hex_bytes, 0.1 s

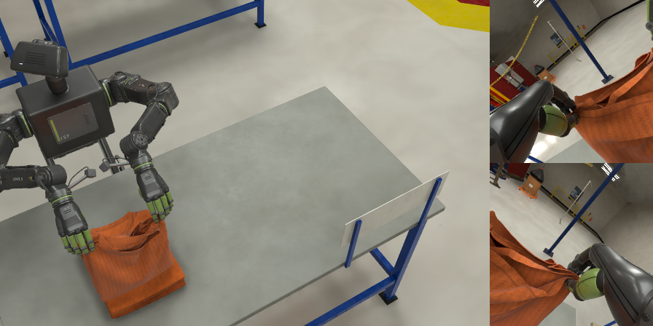R -456 1327 807, 20 91 -35, 45 -41 -79, 2, tips 13 41 122, 21 58 125, 3 58 125, -12 53 122, -28 55 109. L -276 1330 911, 18 91 -36, -41 40 82, 1, tips 19 -42 122, 21 -59 126, 4 -56 125, -13 -51 122, -28 -53 109. Base. Camera 1721, -1 77 64, 100 1 0

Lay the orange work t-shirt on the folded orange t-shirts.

8128488437F47FE80DFFF8008008008008008008008008008008008008008008007E27B183C818803800FFF800800800800800800800800800800800800800800800800800800
